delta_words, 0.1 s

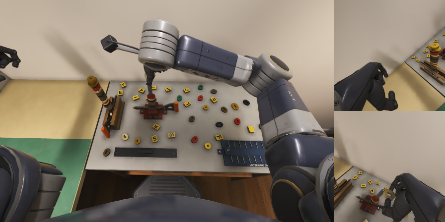R -55 367 346, -17 99 1, 8 0 100, 12, tips 18 27 107, 18 65 108, 6 45 63, -10 42 56, -22 42 51. L -491 334 327, 9 100 -2, -19 0 -98, 26, tips 16 -19 107, 16 -75 108, 6 -44 74, -10 -40 66, -21 -39 59. Base. Head 1 60. Camera 1413, 0 87 50, 100 0 0

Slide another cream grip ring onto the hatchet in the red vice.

R right 2 down 2 away 14 cw 6 close 12t499503498i501493497m500499501r500500500l501499501 L right 0 tipaway 0 close 1t500500501i500500500m500500500r500500500l500500500 B500500500
